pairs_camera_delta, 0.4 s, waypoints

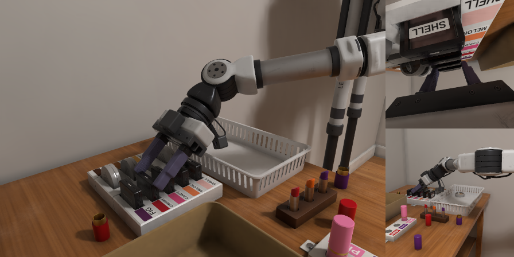R -74 82 499, -58 79 -22, 64 26 -72, 55. Camera 316, -3 -93 -36

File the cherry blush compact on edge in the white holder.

position x=+0 y=+3 z=+1 rotation rx=-0.4 ry=-0.1 rz=+0.3 grip=-5
